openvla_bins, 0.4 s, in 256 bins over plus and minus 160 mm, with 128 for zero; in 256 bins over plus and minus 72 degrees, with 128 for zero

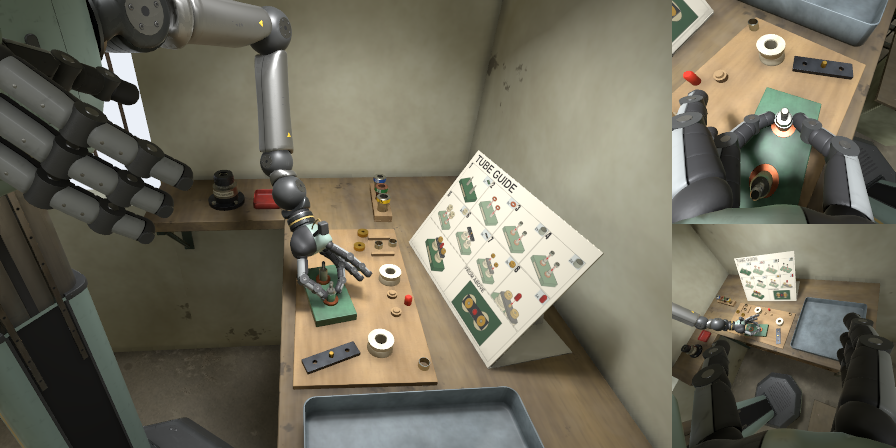R -147 -63 307, 64 27 72, 44 65 -63, 126, tips 0 -75 145, 23 74 147, 0 74 147, -23 74 147. L -13 141 923, 39 90 -18, -86 29 -42, 18, tips 0 19 145, 23 -88 140, 0 -17 146, -23 -87 140. Base. Camera 695, 3 -83 -56

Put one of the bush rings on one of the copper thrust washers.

128 128 128 128 128 128 255 128 128 128 128 128 128 128 128 128 128 128 128 128 134 132 128 128 128 6 128 128 128 128 128 128 128 128 128 128 128 128 128 128 128
